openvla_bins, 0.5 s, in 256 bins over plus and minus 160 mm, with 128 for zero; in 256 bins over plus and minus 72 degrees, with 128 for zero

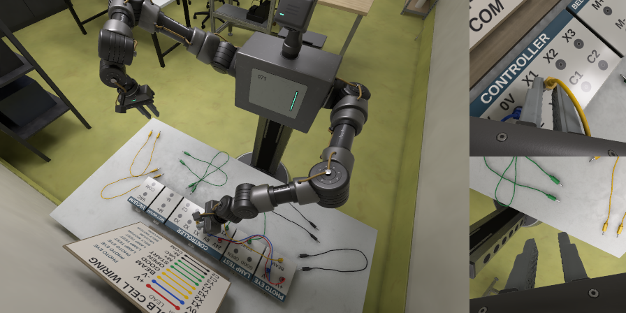R -323 -165 822, 24 46 85, -97 20 17, 26. L -135 259 815, -59 43 68, 0 -85 53, 13. Base. Camera 946, 3 -53 -84

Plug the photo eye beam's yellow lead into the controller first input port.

128 128 128 128 128 128 60 127 134 135 128 128 128 0 128 128 128
